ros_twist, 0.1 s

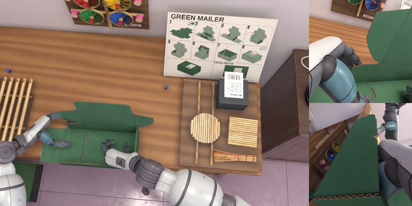R 700 146 842, 60 9 -79, 5 99 14, 31, tips 16 34 152, 28 86 154, 6 84 153. L 750 348 878, -3 -78 -63, -100 6 -2, 72, tips 21 -12 153, 30 -104 155, 6 -104 155. Base. Camera 462 -13 2100, 32 1 -95, 2 -100 0

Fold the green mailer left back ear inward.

right_twist: {linear: {x: 0.000, y: 0.000, z: 0.000}, angular: {x: 0.00, y: 0.00, z: 0.00}}
right_gripper: {position: 0.016}
right_thumb: {thumb_x: 0.000, thumb_y: 0.000, thumb_z: 0.000}
right_index: {index_x: 0.000, index_y: 0.000, index_z: 0.000}
right_middle: {middle_x: 0.000, middle_y: 0.000, middle_z: 0.000}
left_twist: {linear: {x: -0.095, y: -0.032, z: 0.011}, angular: {x: -0.15, y: 0.42, z: 0.45}}
left_gripper: {position: 0.072}
left_thumb: {thumb_x: 0.000, thumb_y: 0.000, thumb_z: 0.000}
left_index: {index_x: 0.000, index_y: 0.000, index_z: 0.000}
left_middle: {middle_x: 0.000, middle_y: 0.000, middle_z: 0.000}
cmd_vel: {linear: {x: 0.000, y: 0.000}, angular: {z: 0.00}}
